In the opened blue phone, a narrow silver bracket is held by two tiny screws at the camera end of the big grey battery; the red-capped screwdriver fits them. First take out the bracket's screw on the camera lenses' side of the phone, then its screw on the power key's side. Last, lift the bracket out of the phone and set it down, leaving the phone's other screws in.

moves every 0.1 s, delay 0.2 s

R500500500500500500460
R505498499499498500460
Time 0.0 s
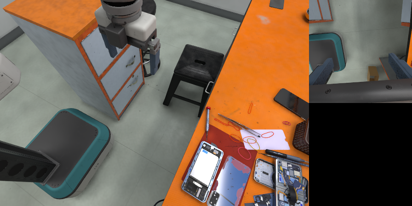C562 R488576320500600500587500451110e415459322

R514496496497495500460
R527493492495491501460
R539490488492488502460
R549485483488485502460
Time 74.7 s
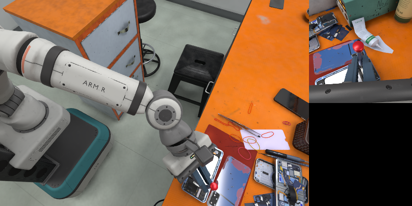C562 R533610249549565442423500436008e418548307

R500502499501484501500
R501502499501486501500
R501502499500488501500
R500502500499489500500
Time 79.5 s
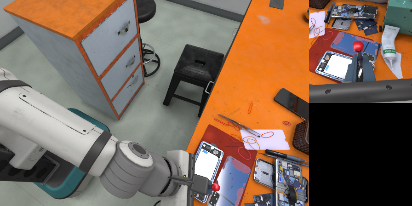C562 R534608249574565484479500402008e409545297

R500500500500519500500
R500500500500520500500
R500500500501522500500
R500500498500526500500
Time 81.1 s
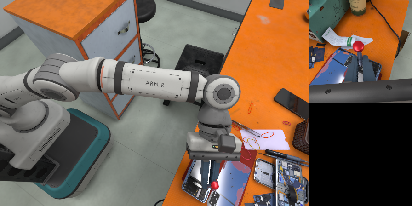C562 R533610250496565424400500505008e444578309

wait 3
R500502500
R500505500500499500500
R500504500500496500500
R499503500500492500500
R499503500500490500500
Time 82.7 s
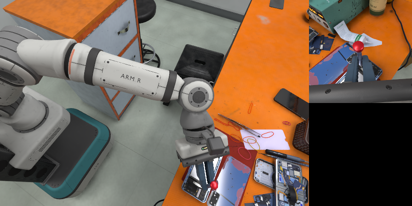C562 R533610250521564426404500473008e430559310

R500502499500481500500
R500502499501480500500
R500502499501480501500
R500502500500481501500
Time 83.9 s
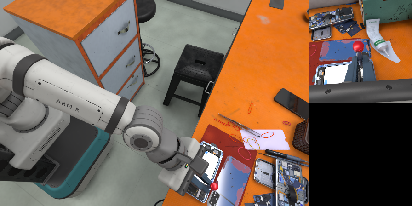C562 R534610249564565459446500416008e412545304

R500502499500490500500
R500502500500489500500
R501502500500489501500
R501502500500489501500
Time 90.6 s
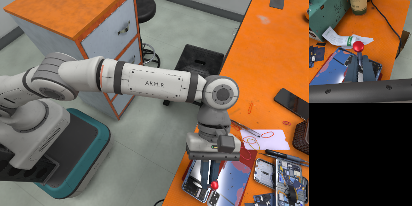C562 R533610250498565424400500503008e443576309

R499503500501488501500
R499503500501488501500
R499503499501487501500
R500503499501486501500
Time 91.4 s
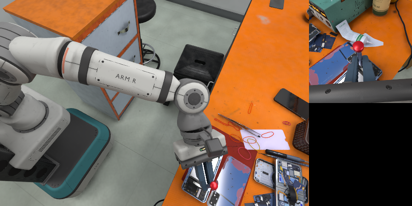C562 R533610249525565428405500468008e428557310

R500502499501481500500
R500502499501481500500
R500502499501481501500
R500502499500481501500
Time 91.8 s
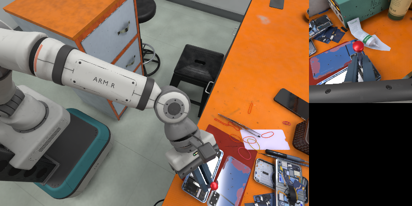C562 R533610249545564438419501442008e418549308

R500502500500483501500
R500502500500485501500
R501502500500487501500
R500502499500488501500
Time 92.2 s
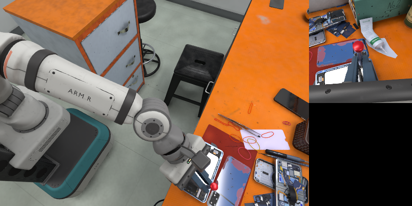C562 R533610249558565450434501425008e414546306

R500502499500488501500
R500502499500489500500
R501502499500489500500
R501502500500489501500
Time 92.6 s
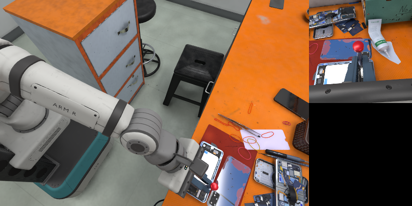C562 R534610249566565461449500414008e411544303

R501502500500489501500
R500502500500490501500
R500502499500490501500
R500502500500489501500
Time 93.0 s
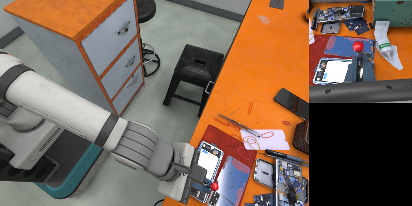C562 R534610249571565472463500407008e410544301

R500502500500488500500
R500503500500488500500
R501503500500487501500
R501503499500485501500
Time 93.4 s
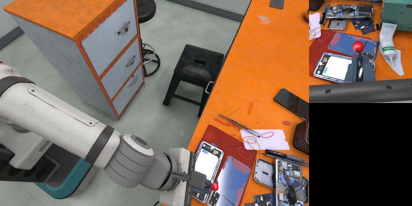C562 R534610249575564485480500402008e409545297

R501503499500483501500
R501503500500482501500
R501502500500481501500
R500502500500480501500
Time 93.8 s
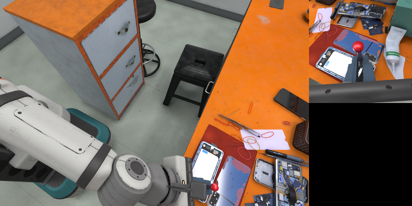C562 R534610249576565499499500400008e410547294

R500503500500480500500
R501503500500480500500
R501503500500482501500
R501503500500483501500
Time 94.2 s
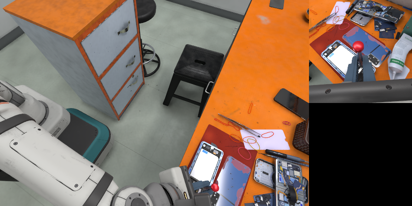C562 R534610249574565520526500403008e414552287

R500503501500484500500
R500503501500485500500
R500503501499486501500
R501503500500487501500
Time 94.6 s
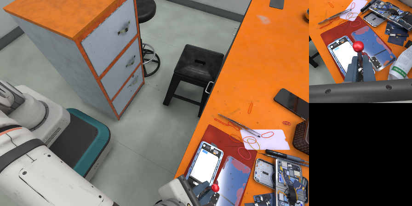C562 R534610249567564537549500413008e419560280

R501503500500488501500
R500503500500489500500
R500503501500490500500
R501502501500490500500
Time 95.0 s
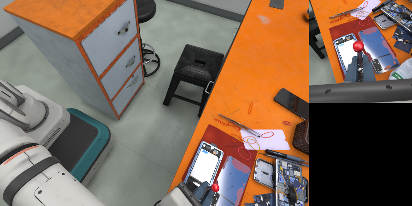C562 R534610249557565550565500424008e425572274

hold
hold
hold
R500500500
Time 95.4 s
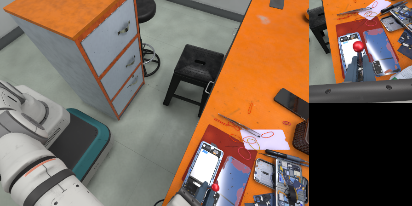C562 R534610249552565556573500432008e428579271

R501497500500501500500
R501496500500509500500
R500496501500518500500
R499496501500524500500
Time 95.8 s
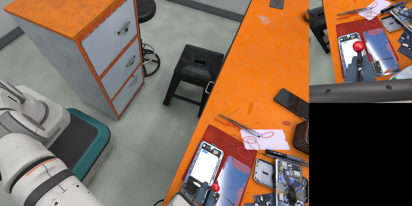C562 R534609249552565555573500431008e428579271

R500498500499531500500
R500498500499539500500
R498496501499541500500
R498498500500537500500
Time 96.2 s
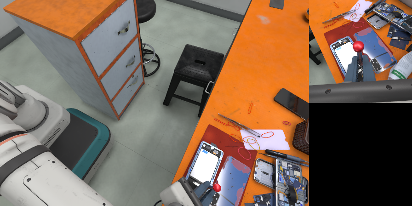C562 R534608249568564536546500411008e418560281

R499500499500532501500
R499500500499529500500
R500499500499525500500
R501499500500522499500
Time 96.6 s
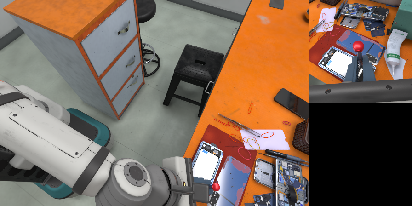C562 R534608249576565496495501400008e410546295

R501499500501520500500
R500500500500519500500
R500499500500520500500
R500501500500522500500
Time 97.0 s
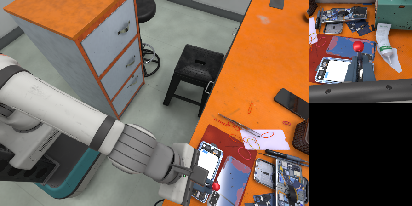C562 R534608249570565472463500407008e410544301

R500501499500526500500
R500500498500529499500
R500499499499532499500
R500501499499538500500
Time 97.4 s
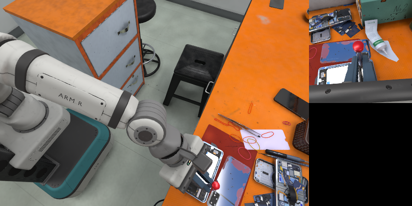C562 R534608249555565449432500427008e416547307

R500502500499544500500
R500503500500540499500
R499503501500533499500
R499502500500527500500
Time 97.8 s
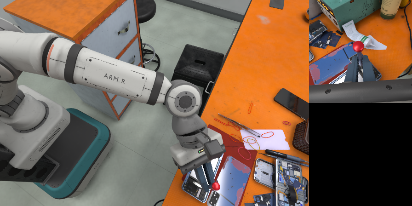C562 R534608249526565428406500466008e428557309

R500503501500517501500
hold
hold
R500499500500500500500
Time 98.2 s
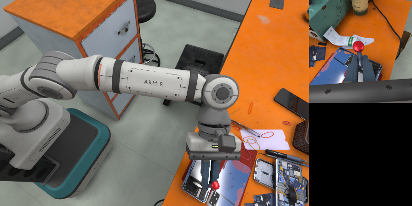C562 R534610250497565424400500504008e443578309

R500500500
hold
hold
hold
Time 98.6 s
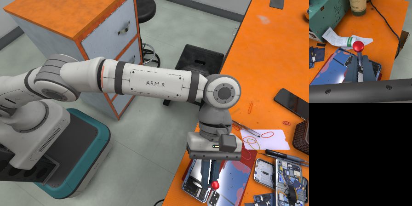C562 R533609250496565424400500505008e444578309

hold
R500503499
R500505499500499500500
R500504500500496500500
R499503500500492500500
R499503500500490500500
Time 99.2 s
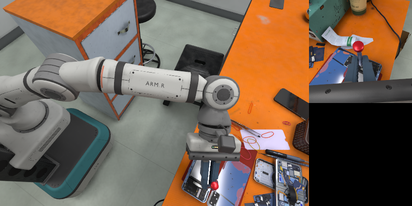C562 R533610250497565424400500504008e444578309

R499503500501489500500
R500503500501488501500
R500503500501488501500
R500503500501487501500
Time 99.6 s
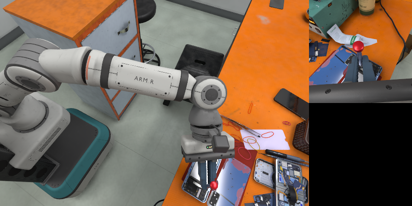C562 R533610250508564424401501490008e437568310

R500503500501486501500
R500502499501485501500
R500502499501484501500
R500502499501482500500
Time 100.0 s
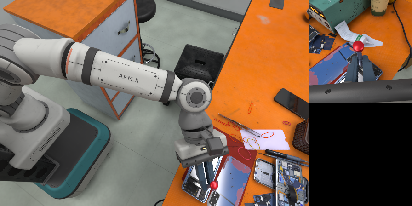C562 R533610249524564427405500468008e428557310

R500502500501481500500
R500502499500481501500
R500502500500480501500
R500502499500480501500
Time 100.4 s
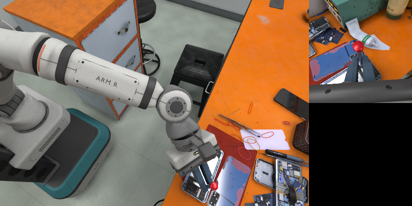C562 R533610249541564435415501447008e422551309

R500502499501481501500
R500502499501483501500
R500502500500485501500
R500502500500487501500
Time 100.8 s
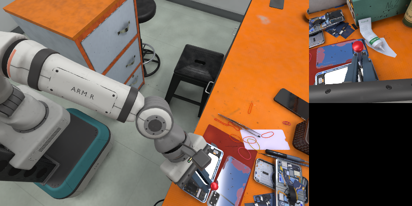C562 R533610249557565449433500426008e415546306

R500502500500488501500
R501502499500489500500
R501502499500489500500
R500502500500489501500
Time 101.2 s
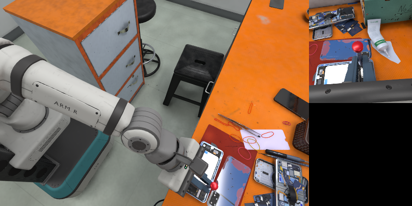C562 R534610249565565460448500415008e412545304

R500502500500489501500
R500501500500489500500
R501501500500490500500
R501501500500490500500
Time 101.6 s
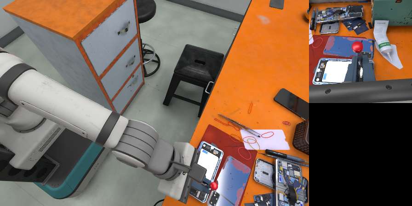C562 R534610249570565471462500408008e410544301

R501501500500489501500
R500501499500488501500
R500501499500488500500
R500501499499487500500
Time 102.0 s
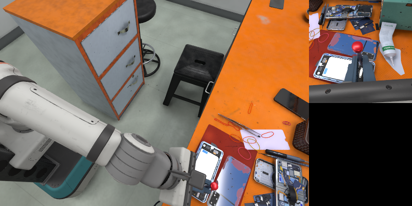C562 R534610249574565482476500403008e410545299

R500501499499486501500
R500501500500484501500
R500501500500482500500
R500501500500480500500
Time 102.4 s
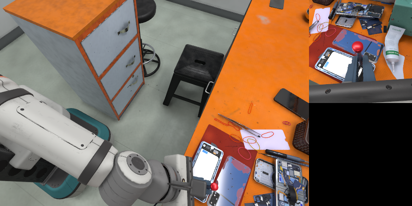C562 R534610249576565499498500400008e410547294

R501501500500480500500
R501501500500481501500
R500501500500481501500
R500501500500482500500
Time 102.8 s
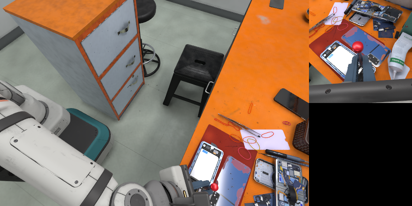C562 R534610249575564518523500403008e413551289

R500501500500483500500
R500501500500485500500
R500501500500486500500
R500501500500487500500
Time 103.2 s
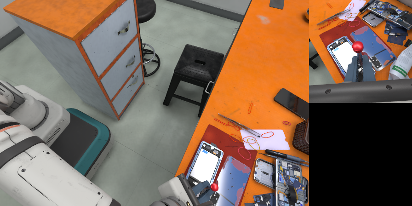C562 R534610249568564536547500412008e417558282

R500501500500487501500
R500501500500488501500
R500501500500489500500
R500501500499490500500
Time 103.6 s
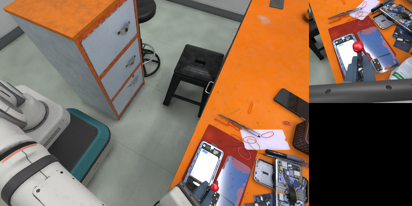C562 R534610249559564548563500422008e422567276

R501501500500491500500
hold
R501501500500498500500
R500501501
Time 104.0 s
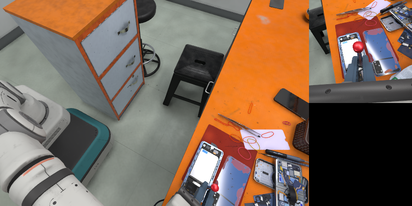C562 R534610249552564556573500432008e427578272

hold
hold
R500498500499500502500
R500495500499502502500
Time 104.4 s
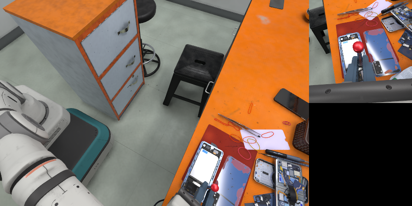C562 R534610249552564556573499432008e428579271

R501494500499510501500
R500495500499519500500
R499497501499524500500
R500498500500531500500
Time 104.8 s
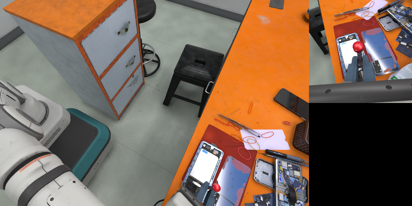C562 R534608249558566548564500423008e424570275

R500497500500539500500
R498497501499541500500
R498499500499537500500
R499500499499533500500
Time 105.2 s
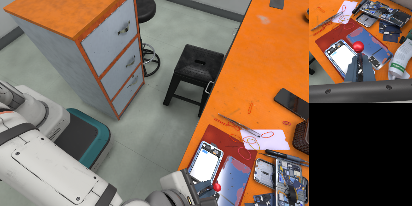C562 R534608249573566519525500403008e415555285

R500499499500530500500
R500498501500526500500
R501499500500523500500
R501499500500521500500
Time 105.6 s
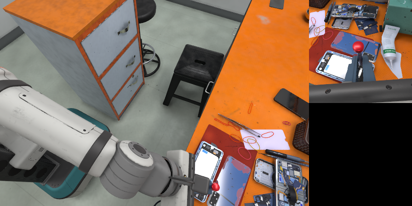C562 R534608249573566481475500403008e409544299

R500500500500520500500
R499500500500521500500
R500500500500524500500
R500500499500528499500
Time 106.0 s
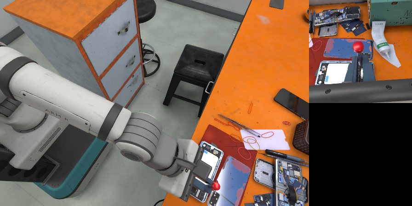C562 R534608250564567461448500414008e411544304

R500500499499531499500
R500500499499534499500
R501501499500541500500
R500502499500543500500
